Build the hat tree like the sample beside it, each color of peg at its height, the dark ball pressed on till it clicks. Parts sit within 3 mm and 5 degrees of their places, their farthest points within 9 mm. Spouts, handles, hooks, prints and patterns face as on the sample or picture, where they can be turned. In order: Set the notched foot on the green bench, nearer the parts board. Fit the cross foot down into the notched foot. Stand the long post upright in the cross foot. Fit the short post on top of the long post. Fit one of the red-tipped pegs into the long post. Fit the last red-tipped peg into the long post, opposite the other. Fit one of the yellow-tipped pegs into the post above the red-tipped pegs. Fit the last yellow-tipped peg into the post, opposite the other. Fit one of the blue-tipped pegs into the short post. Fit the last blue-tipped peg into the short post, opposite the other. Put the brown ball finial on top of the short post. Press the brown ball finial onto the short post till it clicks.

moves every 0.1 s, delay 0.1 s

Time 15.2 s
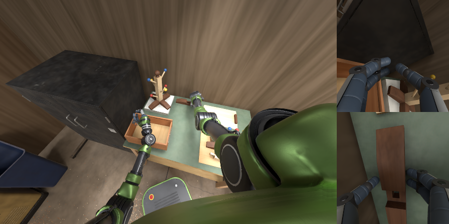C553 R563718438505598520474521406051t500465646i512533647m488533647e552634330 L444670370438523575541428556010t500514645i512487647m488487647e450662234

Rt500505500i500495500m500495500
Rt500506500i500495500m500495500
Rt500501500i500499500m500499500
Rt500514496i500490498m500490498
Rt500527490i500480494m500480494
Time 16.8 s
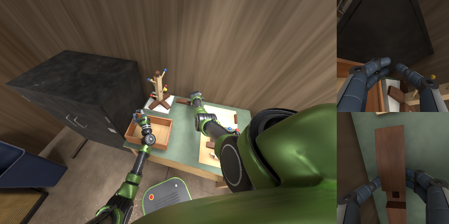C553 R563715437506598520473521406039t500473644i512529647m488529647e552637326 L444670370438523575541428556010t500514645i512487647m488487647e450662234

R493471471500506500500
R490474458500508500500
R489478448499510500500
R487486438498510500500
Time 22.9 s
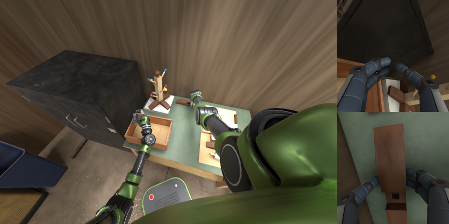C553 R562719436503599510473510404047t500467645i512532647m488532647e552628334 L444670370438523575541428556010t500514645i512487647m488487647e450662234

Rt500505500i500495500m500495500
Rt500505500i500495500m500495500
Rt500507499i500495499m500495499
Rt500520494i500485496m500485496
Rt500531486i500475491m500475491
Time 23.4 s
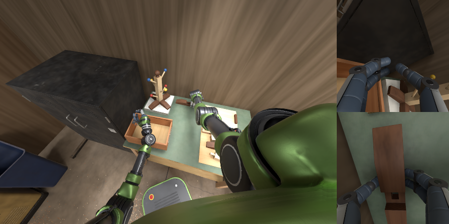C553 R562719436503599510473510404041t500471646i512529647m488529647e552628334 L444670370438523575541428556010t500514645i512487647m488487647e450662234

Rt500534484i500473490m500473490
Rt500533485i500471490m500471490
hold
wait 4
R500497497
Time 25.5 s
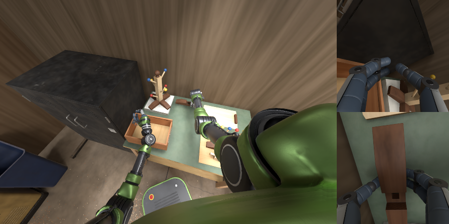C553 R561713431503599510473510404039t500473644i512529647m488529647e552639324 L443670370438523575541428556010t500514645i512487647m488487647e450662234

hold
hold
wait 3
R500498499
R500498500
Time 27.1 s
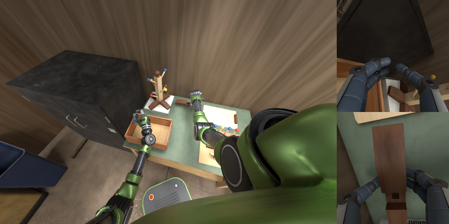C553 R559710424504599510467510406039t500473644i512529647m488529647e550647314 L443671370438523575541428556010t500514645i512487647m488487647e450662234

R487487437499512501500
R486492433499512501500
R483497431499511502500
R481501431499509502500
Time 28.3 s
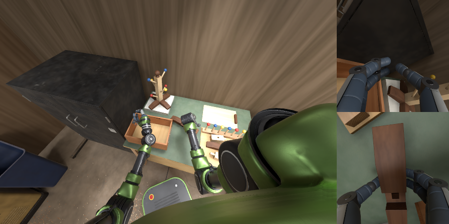C553 R543713365501600507442506419039t500473644i512529647m488529647e550663262 L444670370438523575541428556010t500514645i512487647m488487647e450662235

hold
hold
hold
hold
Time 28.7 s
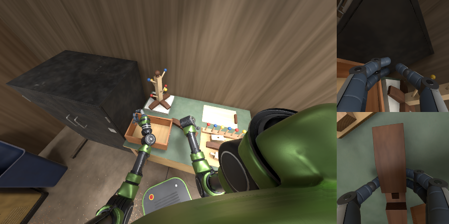C553 R543715363501600506442505419039t500473644i512529647m488529647e550663260 L443670370438523575541428556010t500514645i512487647m488487647e450662235

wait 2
R499500499
R499502498501501500500
R499504498
R500505498
R500505499
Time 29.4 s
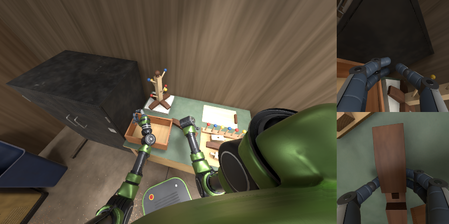C553 R542716363501600507441506420039t500473644i512529647m488529647e550663260 L443671370438523575541428556010t500514645i512487647m488487647e450662235

R500505499
R500504499
R500503499
R500502499
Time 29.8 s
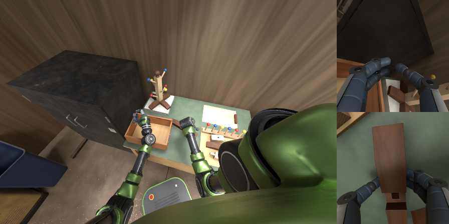C553 R543718363501600507441506420039t500473644i512529647m488529647e550663260 L443671370438523575541428556010t500514645i512487647m488487647e450662235

R500502499
R500502499
R500502499
hold
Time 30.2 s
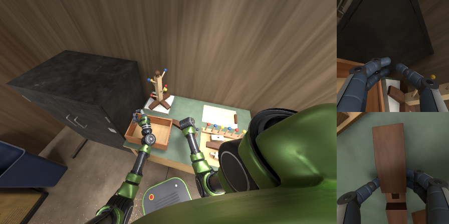C553 R543719363501600507441506420039t500473644i512529647m488529647e550663260 L443670370438523575541428556010t500514645i512487647m488487647e450662235

hold
R500499499
hold
hold
hold
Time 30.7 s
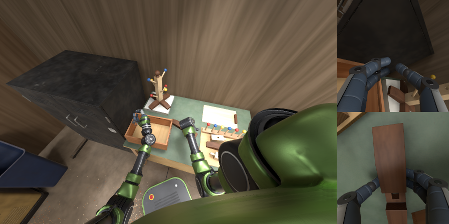C553 R543719363501600507441506420039t500473644i512529647m488529647e550663260 L444670370438523575541428556010t500514645i512487647m488487647e450662235

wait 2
Rt500522493i500478493m500478493
Rt500507499i500493499m500493499
Rt500499500i500501500m500501500
Rt500498500i500502500m500502500
Rt500497500i500503500m500503500
Rt500496500i500504500m500504500
Rt500493500i500506500m500506500
Rm500504500
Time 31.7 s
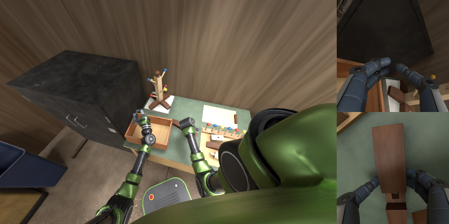C553 R543719363501600507441506420048t500468645i512533647m488533647e550663260 L443671370438523575541428556010t500514645i512487647m488487647e450662235

Ri500503500
Rt500498501i500501500
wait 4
R499497499t500501500i500499500m500499500
R499493499
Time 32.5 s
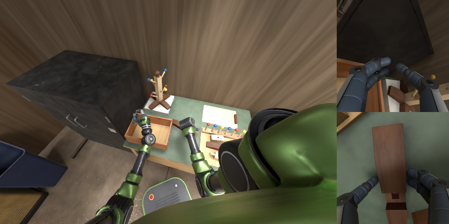C553 R543719363501600507441506420057t500462646i512536647m488536647e550663260 L443670370438523575541428556010t500514645i512487647m488487647e450662235

R500487499500501500500
R501482499501502501500
R502477500502504503500
R503475500503506504500
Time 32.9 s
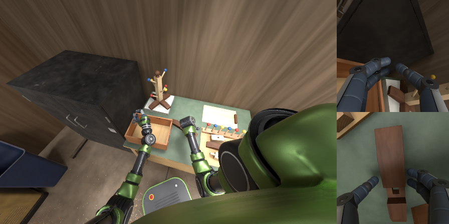C553 R543714363500600508439506421056t500463646i512536647m488536647e550663260 L443671370438523575541428556010t500514645i512487647m488487647e450662235

R505475502505509506500
R507477504507513508500
R509480506509516511500
R510482507510517512500
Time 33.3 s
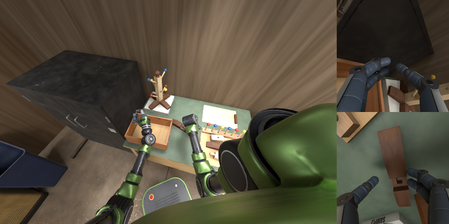C553 R544707364493599514430506429056t500463646i512536647m488535647e550663259 L444670370438523575541428556010t500514645i512487647m488487647e450662235

R512484508510518512500
R512484509510519512500
R513485509510519512500
R514484509511519513500
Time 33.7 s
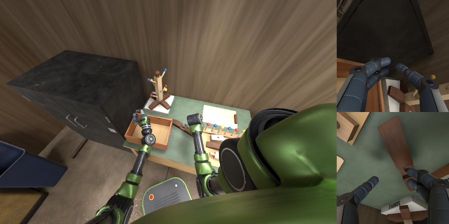C553 R549701368483594530414501448056t500463646i512536647m488535647e550662257 L443670370438523575541428556010t500514645i512487647m488487647e450662235

R515485509511518513500
R516485510511519512500
R516485510510519512500
R516485510510519512500
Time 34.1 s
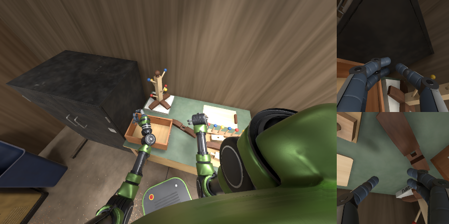C553 R554696372478586546406492468056t500463646i512536647m488535647e549662256 L443670370438523575541428556010t500514645i512487647m488487647e450662235

R516485509510519512500
R516485509511519512500
R517486508511518513500
R517486508510518513500
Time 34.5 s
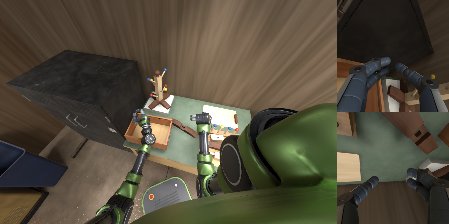C553 R559690376477576561403480488056t500463646i512536647m488535647e549662256 L443671370438523575541428556010t500514645i512487647m488487647e450662235

R517487507510518513500
R517487506510519512500
R517488505510519512500
R517487504510519512500
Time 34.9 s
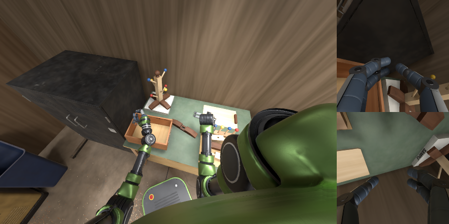C553 R565687379481566572405468504056t500463646i512536647m488535647e549662256 L443670370438523575541428556010t500514645i512487647m488487647e450662235

R516488504510519513500
R516488503510519513500
R516489502510519513500
R516489501510518513500
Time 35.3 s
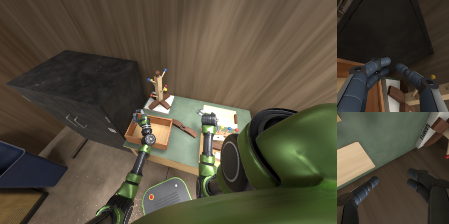C553 R571682381490553584416450522056t500463646i512536647m488535647e548662255 L443670370438523575541428556010t500514645i512487647m488487647e450662235

R515490500510518513500
R515490499510518513500
R515490497510519513500
R515491497510519513500
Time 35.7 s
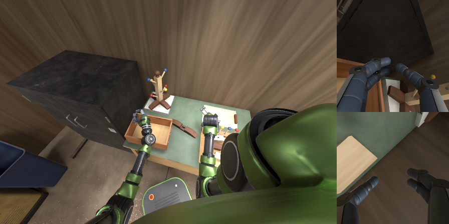C553 R577678382502542591431435532056t500463646i512536647m488535647e548662254 L443670370438523575541428556010t500514645i512487647m488487647e450662235

R514491496509519513500
R514491496509519513500
R513491495509519513500
R513492494509518514500
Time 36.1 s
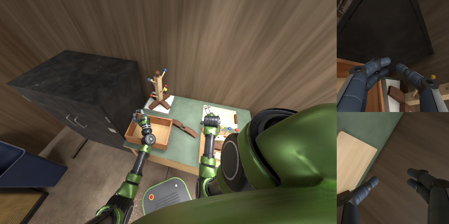C553 R582676381517534593450422538056t500463646i512536647m488535647e547662253 L443670370438523575541428556010t500514645i512487647m488487647e450662235

R512493493509518514500
R512493492509519514500
R512494491509519513500
R511494491509519513500
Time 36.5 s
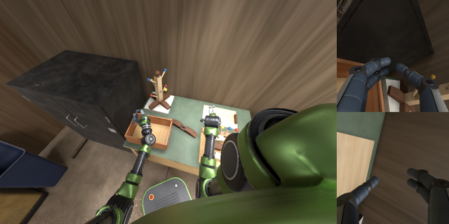C553 R587673378532528590473411537056t500463646i512536647m488535647e547662252 L443670370438523575541428556010t500514645i512487647m488487647e450662235

R511495490509518513500
R510495489509518514500
R510496488509519514500
R509497488508518513500
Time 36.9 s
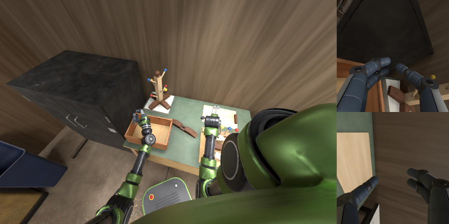C553 R591672375547525584496405531056t500463646i512536647m488535647e547662251 L443670370438523575541428556010t500514645i512487647m488487647e450662235

R506498491506512509500
R503499495503506505500
hold
hold
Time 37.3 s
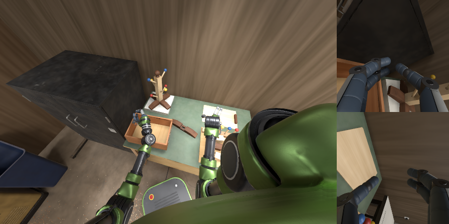C553 R593672373554526580507404526056t500463646i512536647m488535647e547662251 L443670370438523575541428556010t500514645i512487647m488487647e450662235

hold
R503499495503506504500
R506498490506513509500
R507498487508517512500
